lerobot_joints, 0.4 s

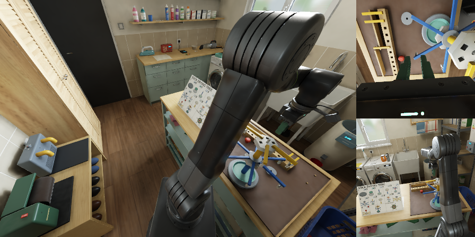R joints 47 25 78 0 78 96, 338 -392 304, 0 1 -100, -61 80 1, 21. Torso joints 525. Base. Camera -87 9 712, 73 10 -68, 13 -99 0
{"j1.pos": 46.8, "j2.pos": 24.9, "j3.pos": 77.9, "j4.pos": 0.2, "j5.pos": 77.5, "j6.pos": 95.8, "grip.pos": 19, "t1.pos": 524.6, "forward.pos": 0.0, "left.pos": 0.0, "turn_left.pos": 0.0}

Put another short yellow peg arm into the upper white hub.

{"j1.pos": 45.8, "j2.pos": 38.9, "j3.pos": 68.3, "j4.pos": 0.3, "j5.pos": 72.8, "j6.pos": 56.1, "grip.pos": 19, "t1.pos": 524.5, "forward.pos": 0.1, "left.pos": 0.0, "turn_left.pos": 0.0}
